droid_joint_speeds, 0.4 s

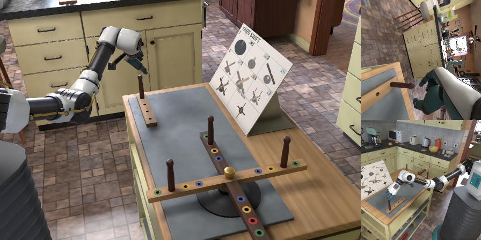R joints 59 0 62 16 -73 -68, 743 -200 165, 46 -29 -84, 53 85 -1, 20, tips 15 23 124, 15 71 125, 6 44 74, -10 40 66, -21 39 59. Torso joints 317. Base. Camera -501 -855 841, 78 31 -55, 35 -94 -3

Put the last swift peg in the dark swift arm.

[0.03, -0.03, -0.07, -0.01, 0.04, -0.03, 0.80, 0.000, 0.000, 0.000, 0.000, 0.000, 0.000, 0.000, 0.000, 0.000, 0.000, 0.000, 0.000, 0.000, 0.000, 0.000, 0.000, 0.000, 0.000, 0.000]
